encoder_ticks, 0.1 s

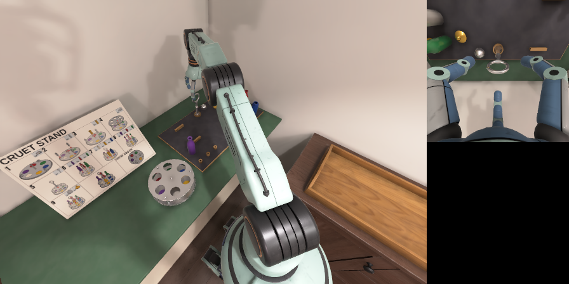R joints 32 56 34 6 80 -93, 584 -363 985, 6 -1 -100, 50 86 3, 91, tips 0 -53 146, 46 26 147, -47 27 147. Torso joints 261. Base. Camera 23 153 1504, 41 -47 -78, -76 -65 0
2416,2683,2433,2120,2957,994,91,0,-53,146,46,26,147,-47,27,147,261,0,0,2048

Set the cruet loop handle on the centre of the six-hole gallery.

2415,2683,2434,2120,2954,993,84,0,-48,146,42,24,147,-43,25,147,261,0,0,2048
